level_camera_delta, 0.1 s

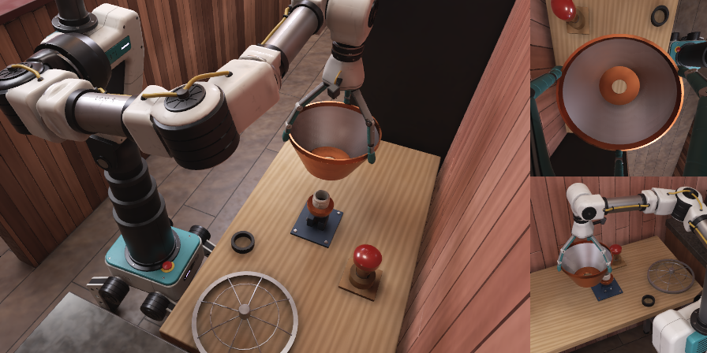R 160 575 699, 0 100 0, -61 0 79, 175, tips 0 -111 189, 96 56 189, -94 55 190. Camera 793, 0 71 70, 100 0 0

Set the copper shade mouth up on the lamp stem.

R485502442500500501500t500519507i476484510m523486509
